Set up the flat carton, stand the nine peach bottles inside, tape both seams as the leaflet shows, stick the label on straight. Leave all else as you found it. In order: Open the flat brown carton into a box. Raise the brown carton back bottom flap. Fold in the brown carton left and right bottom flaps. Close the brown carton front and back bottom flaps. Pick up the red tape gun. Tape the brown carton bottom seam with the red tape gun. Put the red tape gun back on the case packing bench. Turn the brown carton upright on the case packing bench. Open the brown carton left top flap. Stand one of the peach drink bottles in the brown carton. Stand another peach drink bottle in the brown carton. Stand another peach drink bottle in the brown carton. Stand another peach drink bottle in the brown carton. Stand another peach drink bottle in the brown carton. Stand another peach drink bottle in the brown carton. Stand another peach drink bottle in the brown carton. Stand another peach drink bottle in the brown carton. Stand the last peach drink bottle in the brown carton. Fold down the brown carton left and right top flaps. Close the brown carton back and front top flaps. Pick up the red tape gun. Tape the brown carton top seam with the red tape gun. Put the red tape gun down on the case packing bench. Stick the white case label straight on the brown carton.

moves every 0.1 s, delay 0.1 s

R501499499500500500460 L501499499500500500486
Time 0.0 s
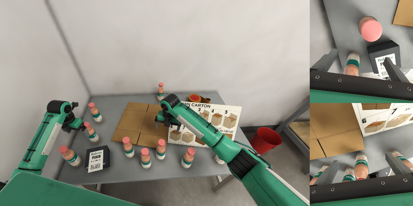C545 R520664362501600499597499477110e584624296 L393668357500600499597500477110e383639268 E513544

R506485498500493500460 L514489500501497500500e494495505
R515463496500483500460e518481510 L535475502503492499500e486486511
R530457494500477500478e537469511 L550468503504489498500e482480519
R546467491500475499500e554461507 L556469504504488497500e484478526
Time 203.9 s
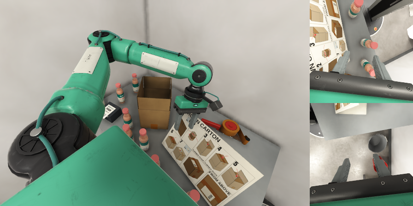C546 R622610264500600500570500571055e647575176 L530612323483594469405476478055e453554379 E544546

L513499439493516497500e550506499
L513499440493516496500e553507495
L513502440492516495500e554510491
L513508442492516495500
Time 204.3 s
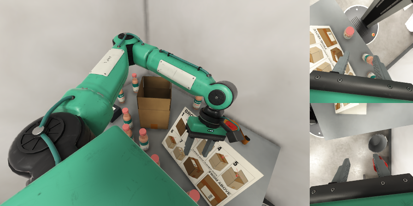C546 R622610264500600500570500571055e646575177 L536612297480591465402480504055e475556378 E544546

L511523450492516495500
L508537460493516495500
L504549475492516495500e521539489
L502556489492515495500
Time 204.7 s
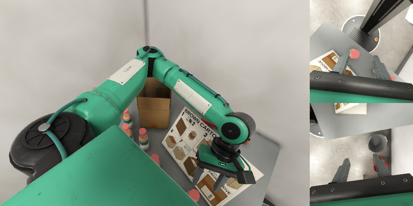C546 R622610264500600500570500571055e646575177 L540622279477589461405487527055e495566373 E544546

L499559497492515494500
L498555499493514494500
L498534499496508496500
L499511499
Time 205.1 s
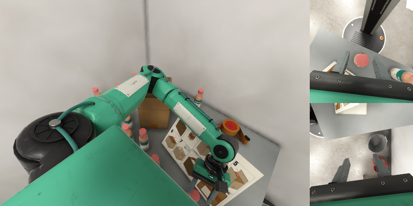C546 R622610264500600500570500571055e646575176 L540649276473586456414499551055e496585369 E544546

hold
hold
hold
hold
R499499501 L498499501
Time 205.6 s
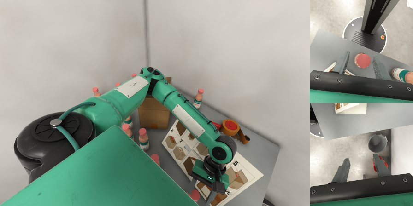C546 R622610264500600500570500571055e646575177 L540650276474586456414500551055e495587369 E544546

R498499501 L498499501
R498499501
hold
hold
hold
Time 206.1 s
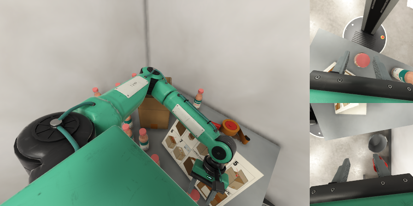C546 R622610265500600500570500571055e646575177 L540650276474586456414500551055e495587369 E544546

L497508505500501500500
L496516508e494504501
L496518506e495506500
L498517502e498508498
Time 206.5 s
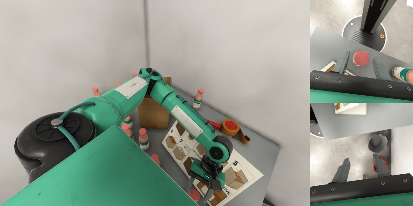C546 R622610265500600500570500571055e646575177 L540655278473586456414500552055e493588370 E544546

L499514500e500507498
L499509499
hold
hold
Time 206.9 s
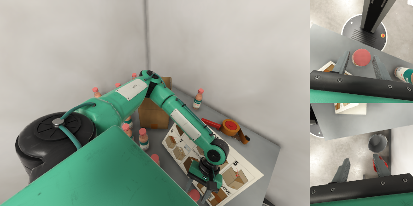C546 R622610265500600500570500571055e646575177 L539660278473586456415500552055e493590369 E544546

hold
L499500500500500500460
L499500500500500500460
L498500500500500500460
L498499500500500500490
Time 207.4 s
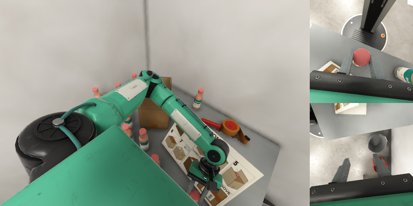C546 R622610265500600500570500571055e646575177 L540660279473586456415500552037e493590369 E544546

L499499500500500500490
L499499500500500500490
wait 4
L498489500
L498476500
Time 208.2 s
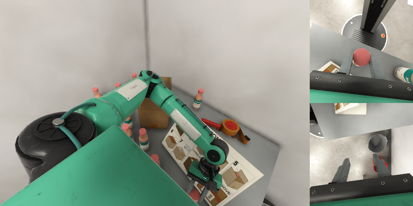C546 R622610265500600500570500571055e646575177 L539660279473586456415500552037e493591369 E544546

L499462500
L499452500
L497448503e499470507
L496448507e495469508
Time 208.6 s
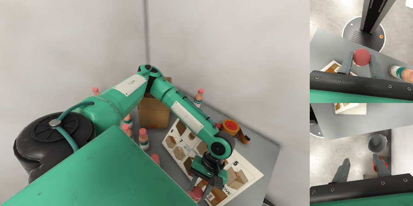C546 R622610265500600500570500571055e646575177 L539645279473586456414500552037e493583371 E544546

L494452515e485472510
L491457524500498500500e475475511
R498499500 L489462532500493500500e460477514
L487467537500488500500e451482512
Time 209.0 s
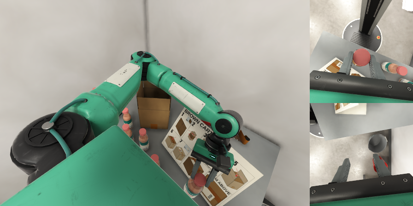C546 R622610265500600500570500571055e646575177 L538626284474586456414500551037e486570375 E544546

L487469539500486500500e448483509
L487470539500486500500e448484506
L488470540500487500500e450485503
L488470540500487500500e451485499
